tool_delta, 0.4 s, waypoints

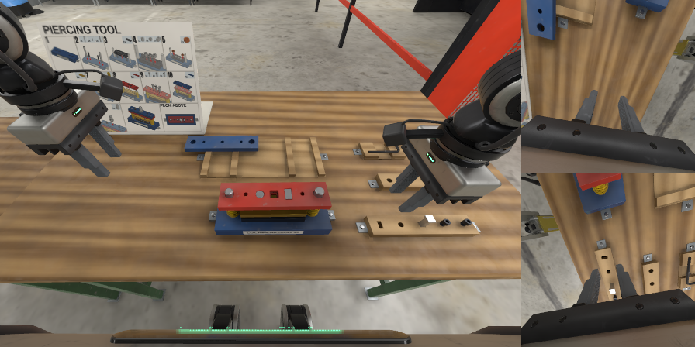R 262 306 184, -1 100 0, 0 0 100, 30. L -291 272 243, 0 100 0, 1 0 -100, 38. Base. Head 0 52. Camera 1284, 0 79 62, 100 0 0

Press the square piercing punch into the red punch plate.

R407492533500499500500 L500500500500500500500
